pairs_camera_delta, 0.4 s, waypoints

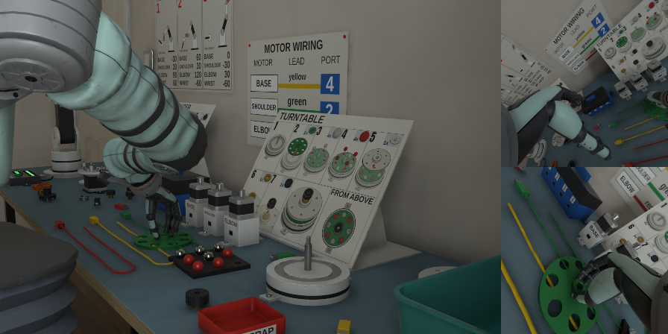R -185 139 1152, 0 99 15, 62 -12 77, 18, tips 13 24 104, 20 54 105, 4 55 105. L -338 -212 1157, 0 99 15, -64 11 -76, 81, tips 13 10 103, 18 -89 104, 3 -90 105. Base. Camera 339, 0 -99 -16

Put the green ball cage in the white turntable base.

R: position x=+9 y=-24 z=-12 grip=-15 thumb thumb_x=+2 thumb_y=+19 thumb_z=-7 index index_x=-2 index_y=-9 index_z=-3 middle middle_x=+0 middle_y=-9 middle_z=-3 | L: position x=+0 y=+0 z=+0
